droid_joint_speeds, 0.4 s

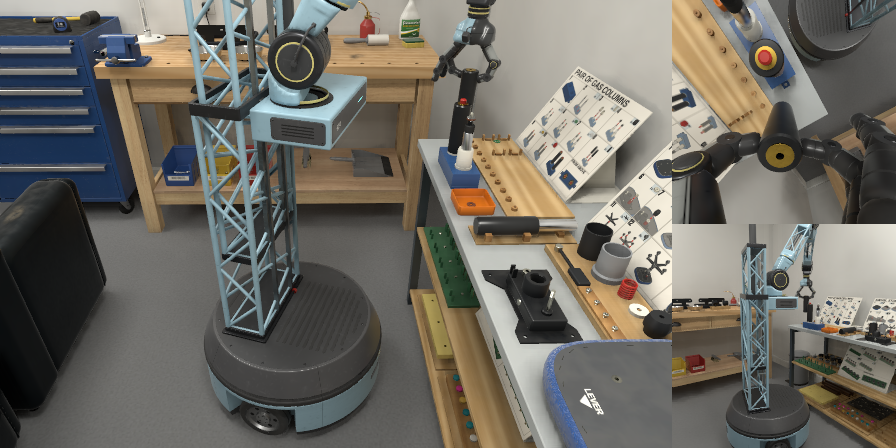R joints -9 29 47 115 -29 48 -91, 449 415 1012, 0 -1 -100, -96 29 0, 43, tips 0 -39 161, 30 94 176, 0 28 158, -30 95 176. Torso joints 509. Base. Camera 493 -1124 1450, -24 80 -55, 96 29 1

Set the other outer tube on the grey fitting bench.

[-0.41, 0.25, -0.27, 0.13, -0.31, -0.35, 0.46, 0.82, 0.000, -0.003, 0.003, 0.000, 0.000, 0.000, 0.000, -0.001, -0.003, 0.000, 0.000, 0.000, 0.000, 0.000, 0.000, 0.000]
